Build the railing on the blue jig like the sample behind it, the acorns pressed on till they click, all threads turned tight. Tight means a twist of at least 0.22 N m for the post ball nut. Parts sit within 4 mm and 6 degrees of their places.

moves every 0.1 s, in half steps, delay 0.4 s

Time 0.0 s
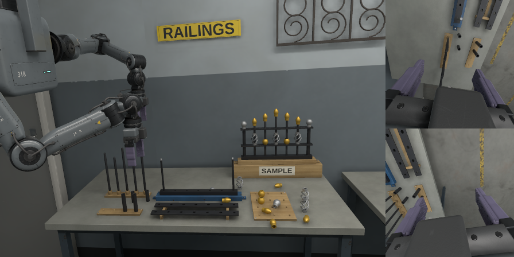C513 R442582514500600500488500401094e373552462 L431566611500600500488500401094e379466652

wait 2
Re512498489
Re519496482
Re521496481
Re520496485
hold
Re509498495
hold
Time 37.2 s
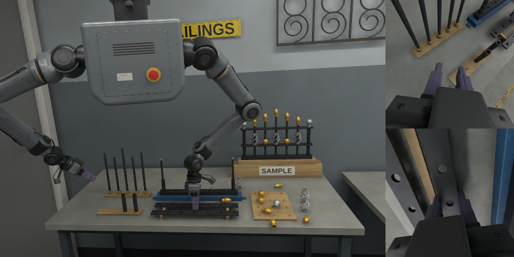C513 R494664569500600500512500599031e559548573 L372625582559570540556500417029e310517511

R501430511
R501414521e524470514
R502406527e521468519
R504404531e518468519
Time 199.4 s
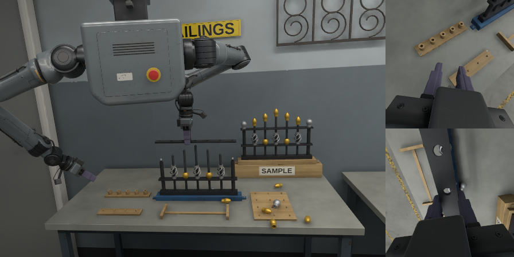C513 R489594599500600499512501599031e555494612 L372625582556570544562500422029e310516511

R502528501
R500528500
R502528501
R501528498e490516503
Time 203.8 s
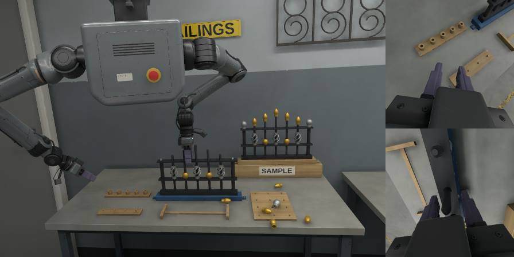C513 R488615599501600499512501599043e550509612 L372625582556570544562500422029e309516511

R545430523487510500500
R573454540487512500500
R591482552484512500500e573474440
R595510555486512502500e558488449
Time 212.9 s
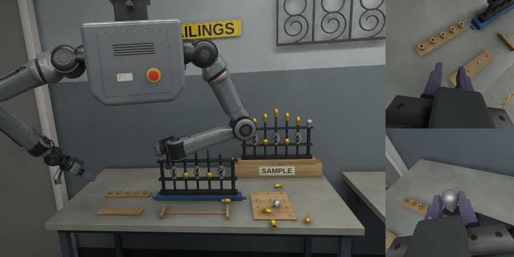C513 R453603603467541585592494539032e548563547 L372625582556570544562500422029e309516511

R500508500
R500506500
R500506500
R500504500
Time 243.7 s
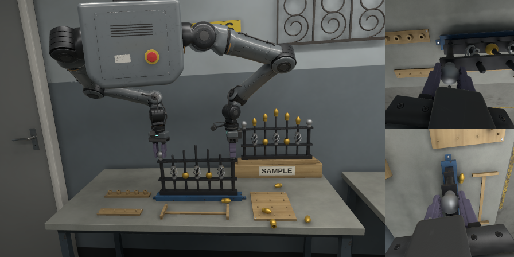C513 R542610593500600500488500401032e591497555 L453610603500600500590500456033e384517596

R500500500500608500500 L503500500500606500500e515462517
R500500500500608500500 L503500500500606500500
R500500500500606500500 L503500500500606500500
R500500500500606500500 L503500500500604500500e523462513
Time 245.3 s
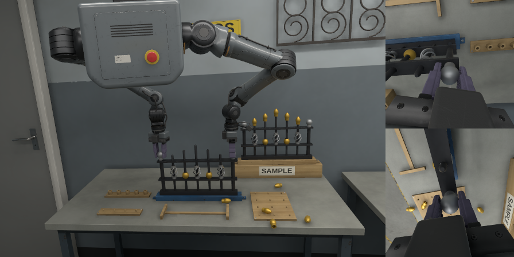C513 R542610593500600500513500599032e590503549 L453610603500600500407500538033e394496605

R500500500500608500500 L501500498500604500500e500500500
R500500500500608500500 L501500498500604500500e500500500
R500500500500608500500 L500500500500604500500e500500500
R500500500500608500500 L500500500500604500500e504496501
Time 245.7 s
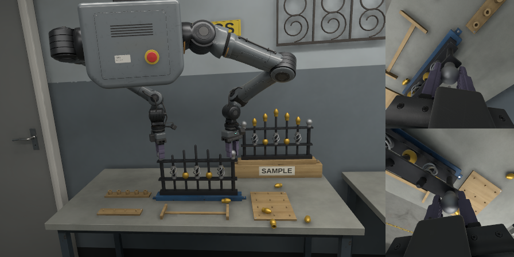C513 R542610593500600500586500551032e589505546 L453610603500600500471500596033e394496605

R500500500500606500500e486528476 L500500500500606500500e504496501
R500500500500600500500 L500500500500598500500
R500500500500562500500 L500500500500560500500
R500500500500522500500 L500500500500522500500
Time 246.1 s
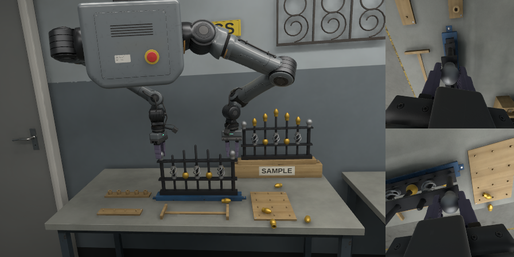C513 R542610593500600500596500472032e587509543 L453610603500600500548500588033e394496605

hold
hold
R500500500500500500510 L500500500500500500510
hold
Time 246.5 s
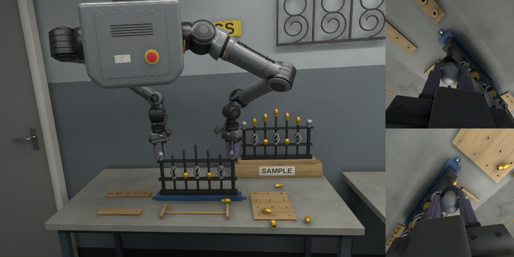C513 R542610593500600500565500424032e585514538 L453610603500600500587500548033e396493606

hold
hold
hold
hold
R500500500500492500500 L500500500500492500500
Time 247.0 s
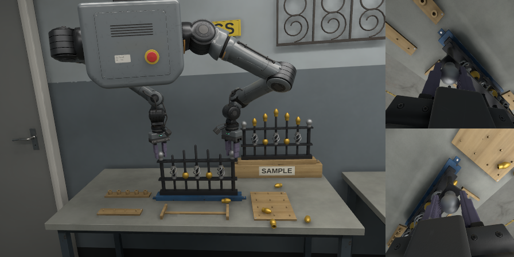C513 R542610593500600500564500424042e585514538 L453610603500600500588500548033e396493606

R500500500500454500500 L500498500500454500500
R500500500500414500500 L500500500500416500500
R500500500500398500500 L500500500500400500500
R500500500500394500500 L502500501500396500500
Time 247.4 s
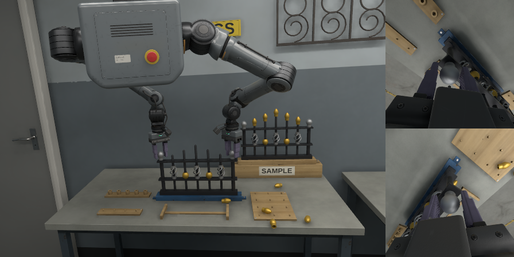C513 R542610593500600500565500424042e585514538 L453610603500600500587500548043e396493606

R500498500500392500500 L500500500500396500500
R500500500500392500500 L500500500500396500500
R500500500500394500500 L500500500500396500500
R500500500500394500500 L500500500500394500500
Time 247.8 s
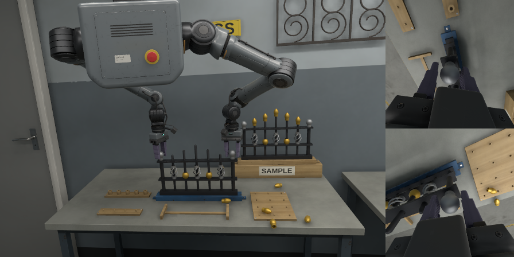C513 R542610593500600500597500477042e587510541 L453610603500600500543500590043e392498605

R500500500500392500500 L500500500500394500500
R500500500500392500500 L500502500500396500500
R500500500500392500500 L500502500500396500500
R500500500500392500500 L500500500499396502500e497522488
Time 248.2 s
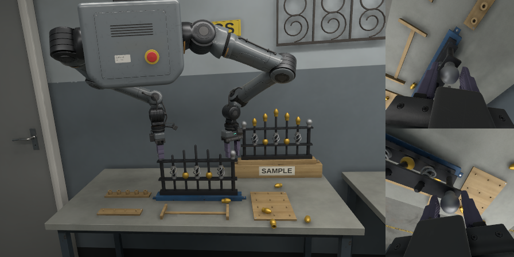C513 R542610593500600500584500555042e589506545 L453610603501600500466500594043e388507602

R500500500500394500500 L500500500499396502500e499510494
R499498502500394500500 L502500501502396501500e502500501
R500500500500392500500 L500500500502394501500e500500500
R500500500500392500500 L500498500500394500500e500498500
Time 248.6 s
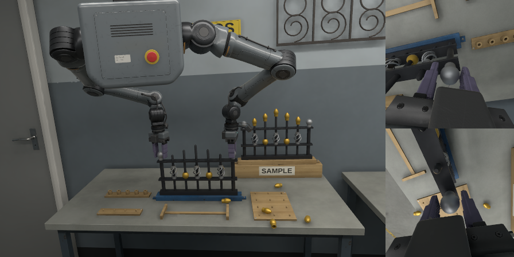C513 R542610593500600500517500599042e589503549 L453610603501600500409501541043e385514598

R500500500500394500500 L500500500500396500500e500498500
R500500500500394500500 L500500500500396500500e500502500
R501500498500392500500 L500500500500394500500e502498501
R500500500500392500500 L500500500500394500500e500500500
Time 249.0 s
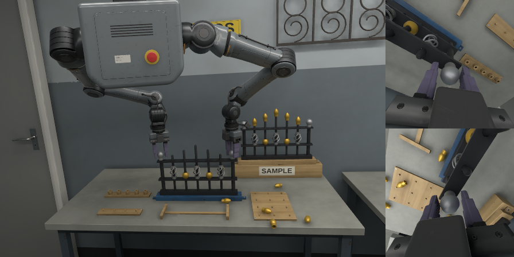C513 R542610593500600500440500580042e590501551 L453610603500600500407500464043e385516597

R499500502500392500500 L500500500500396500500e500500500
R500500500500394500500 L498500499500396500500e500500500
R500500500500394500500 L500500500500396500500e498502499
R500500500500392500500 L502500501498394499500e502498501
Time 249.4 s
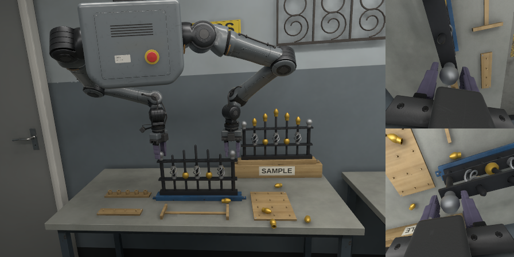C513 R542610592500600500401500512042e590499552 L453610603500600500461500408043e385515597

R500500500500392500500 L500500500498394499500e500500500
R500500500500392500500 L500500500500396500500e500500500
R500500500500394500500 L500500500500396500500
R500500500500402500500 L500498500500402500500
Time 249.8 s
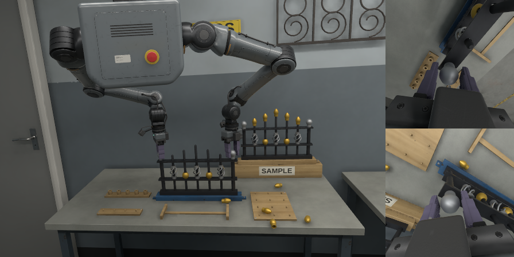C513 R542610593500600500423500436042e590498554 L453610603500600500538500407043e385516597

R502500501500438500500 L498500499500440500500
R501500498499478502500 L500502500500480500500
hold
hold
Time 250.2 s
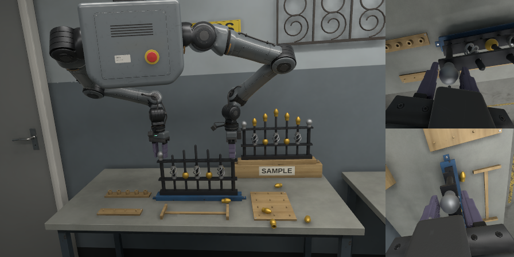C513 R542610593500600500484500401042e591497555 L453610603500600500588500453043e384517596

R500500500500500500480 L500500500500500500480
Le502492504
hold
hold
L501500498
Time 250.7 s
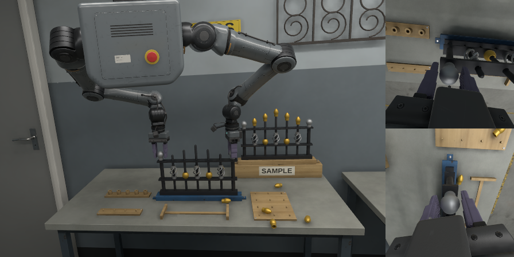C513 R542610593499600500511500401042e591497555 L453610603500600500598500479043e384519595

hold
R500500500500508500500 L501500498500508500500
R500500500500546500500 L501500498500544500500
R500500500500586500500 L501500498500584500500
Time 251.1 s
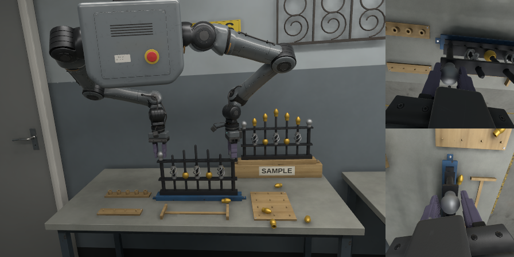C513 R542610593499600500512500401034e591497555 L453610603500600500598500479033e384518595

R500500500500604500500 L501500498500602500500
R499500502498606499500 L501500498500604500500e512466520
R499500502498608499500 L501500498500604500500
R499500502500608500500 L501500498500604500500
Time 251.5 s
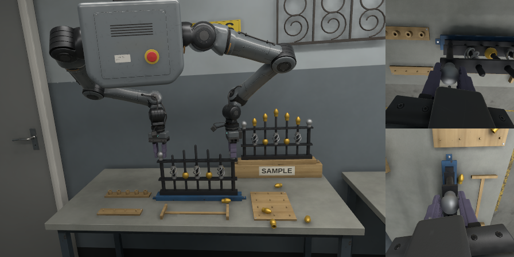C513 R542610593499600500505500400032e591497555 L453610603500600500596500473033e384517596

R499500502502608501500 L501500498500604500500
R499500502502608501500 L501500498500604500500e519462518
R499500502500606500500 L500500500500604500500
R499500502500606500500 L500500500500604500500
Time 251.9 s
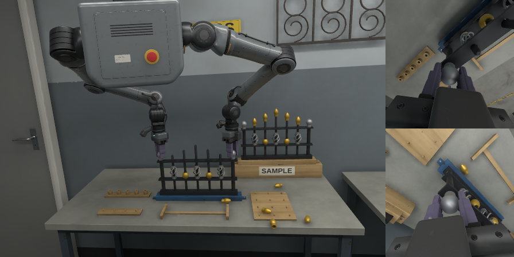C513 R542610592500600500426500433032e590498554 L453610603500600500543500410033e386511600

R500500503500608500500 L500500500500606500500
R502500501500608500500e499510489 L500500500500604500500e527460511
R502500501500608500500 L500500500500604500500e518474506
R502500501500608500500 L500500500500604500500e504494501
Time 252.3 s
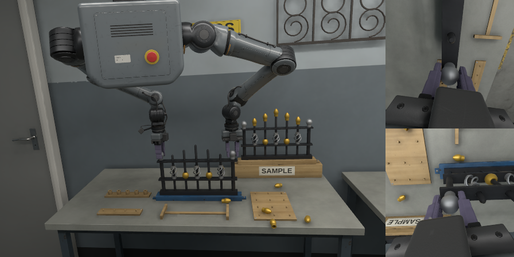C513 R542610592500600500400500507032e590499553 L453610603500600500466500406033e390503603

R502500501500608500500 L502500501500604500500e502496501
R502500501500608500500 L502500501500604500500e502496501
R502500501500606500500 L502500501501604498500e500500500
R502500501500606500500 L502500501501604498500e500500500
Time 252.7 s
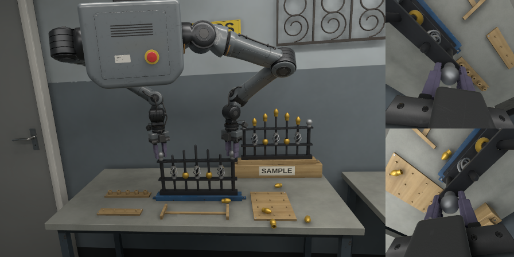C513 R542611592500600500429500571032e590501551 L453610603500600500413500450033e394496605

R502500501500608500500 L502500501500604500500e500500500
R500500500500608500500 L503500500500606500500e496504499
R500500500500608500500 L503500500500606500500e496504499
R501500498500608500500 L503500500500604500500e500498500
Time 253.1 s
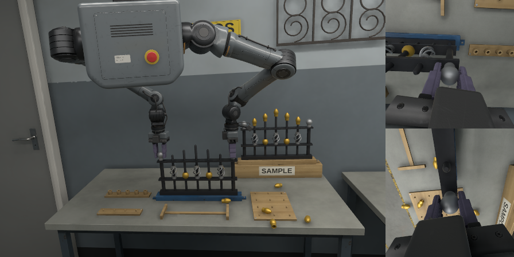C513 R542611593500600500513500599032e590503549 L453611603500600500407500536033e394496605

R500500500500608500500 L503500500500604500500e500498500
R500500500500606500500 L503500500498604499500e496502499
R500500500500606500500 L503500500498604499500e502494501
R500500500500608500500 L503500500498604499500e502494501
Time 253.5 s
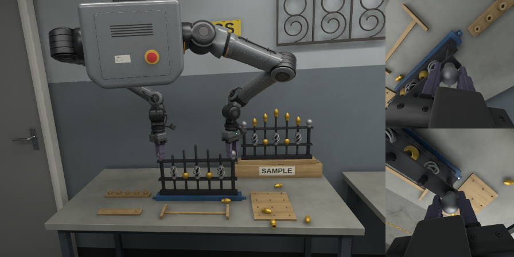C513 R542611593500600500581500559032e589505546 L453611603500600500460500592033e394496605

R500500500500608500500 L503500500500606500500e500500500
R500500500500600500500 L503500500500598500500e504496501
R500500500500562500500 L501500498500560500500
R500500500500522500500 L501500498500522500500
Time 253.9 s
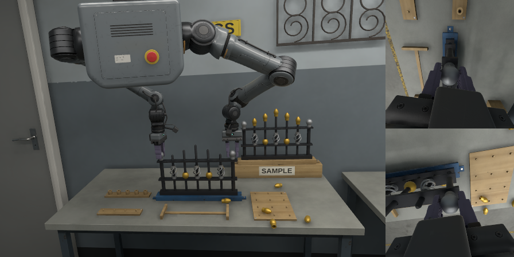C513 R542611593500600500598500482032e587509542 L453611603500600500537500593033e394496605

hold
hold
R500500500500500500510 L501500498500500500510
hold
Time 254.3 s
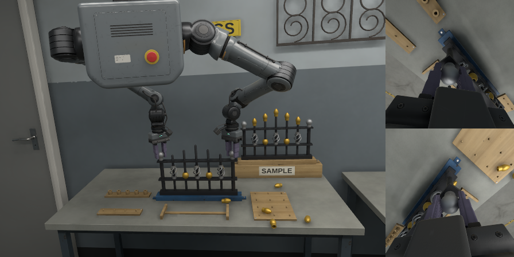C513 R542611593500600500565500424032e585514538 L453611603500600500586500551033e395495606

hold
hold
hold
hold
R498500499500492500500 L500500500500492500500
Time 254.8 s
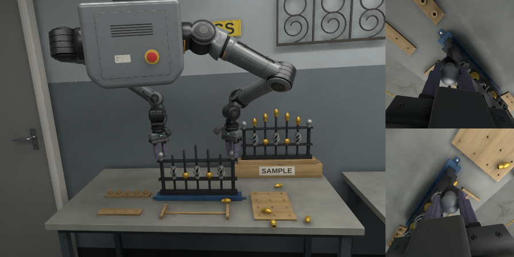C513 R542611593500600500564500423032e585514538 L453611603500600500587500549033e395494606

R498500499500454500500 L500500500500454500500
R500500500500414500500 L500500500500416500500
R502500501500396500500 L499500502500400500500
R502500501500394500500 L499500502500396500500
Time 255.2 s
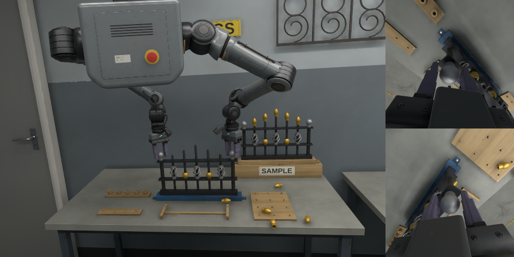C513 R542611593500600500564500423042e585514538 L453611603500600500587500550043e396494606

R500500500500394500500 L500500500500394500500
R500498500500392500500 L501500498500394500500
R500498500500392500500 L500500500500396500500
R500500500500394500500 L499500502500396500500
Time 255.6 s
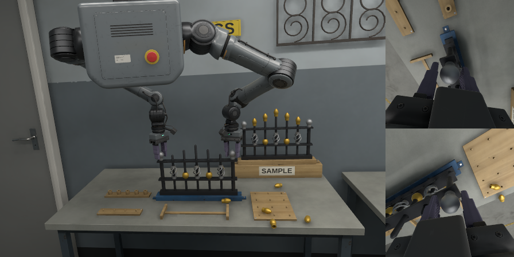C513 R542611593500600500594500467042e587510541 L453611603500600500550500586043e392500604

R500500500500394500500 L500500500500396500500
R500500500500392500500 L500500500500396500500
R500500500500392500500 L500500500500396500500
R500500500500392500500 L500502500500396500500e496514492
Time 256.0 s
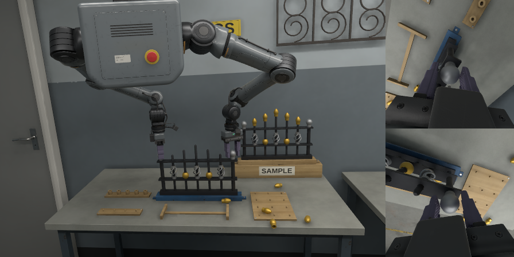C513 R542611593500600500589500546042e589506546 L453611603500600500473500596043e387508601

R500500500500392500500 L500502500500396500500e501504498
R500500500500394500500 L502498501500396500500e503500500
R500500500500394500500 L500500500500394500500e502498501
R500500500500392500500 L500500500500394500500e501502498
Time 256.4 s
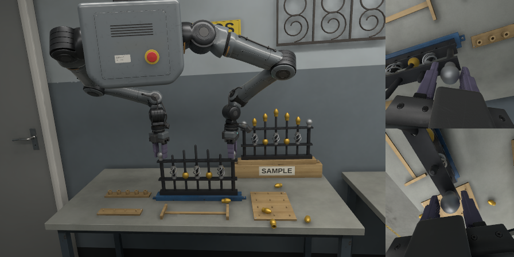C513 R542611593500600500528500596042e590503549 L453610603500600500412500548043e385515597

R500500500500392500500 L500500500500396500500e501504498
R500500500500392500500 L500500500500396500500e500506497
R500500500500394500500 L500500500500396500500e503500500
R500500500500394500500 L500500500499394502500e501500498
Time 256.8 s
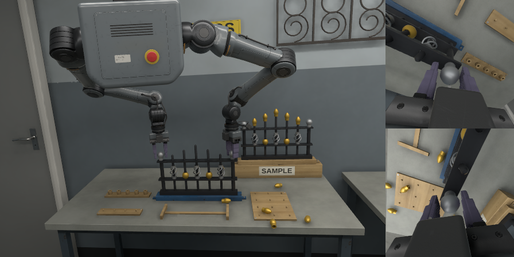C513 R542611593500600500449500586042e590501551 L453611603500600500404500471043e384516597

R500500500500392500500 L500500500499394502500e503500500
R500500500500392500500 L501500498500396500500e500498503
R500500500500392500500 L500500500500396500500e497502500
R500500500500394500500 L500500500500396500500e500500500
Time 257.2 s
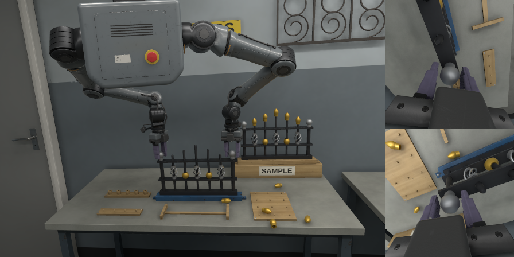C513 R542611592500600500403500522042e590500553 L453611603500600500453500412043e384516597

R500500500500394500500 L500500500500396500500e498500499
R500498500500392500500 L500500500500394500500e498500499
R500500500499392502500 L498500499500394500500
R499500502499400502500 L500500500500402500500e494520488
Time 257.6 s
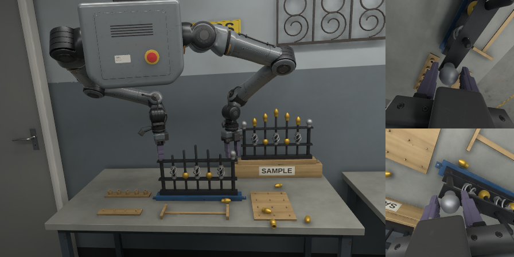C513 R542611593500600500417500444042e590499554 L453611603500600500530500405043e385517597

R500500500500438500500 L500500500500440500500
L500500500500480500500
hold
R500500500500500500500
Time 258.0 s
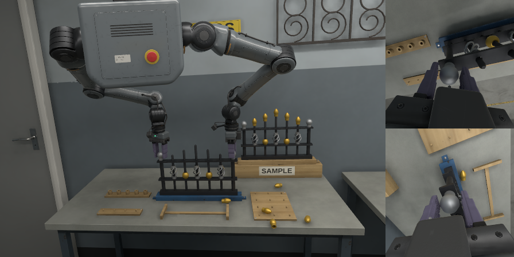C513 R542611593500600500484500401042e590497555 L453610603500600500589500455043e384518596

hold
R500500500500500500480 L500500500500500500480
hold
hold
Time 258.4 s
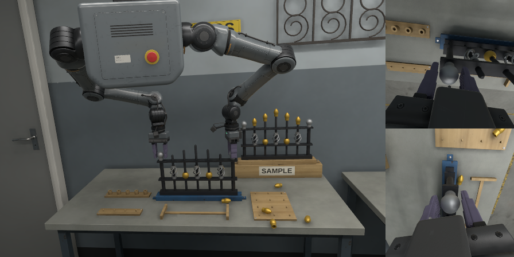C513 R542611593500600500511500401042e590497555 L453611603500600500598500481043e384519595

hold
hold
hold
R500500500500508500500 L503500500500508500500
R500500500500546500500 L503500500500544500500
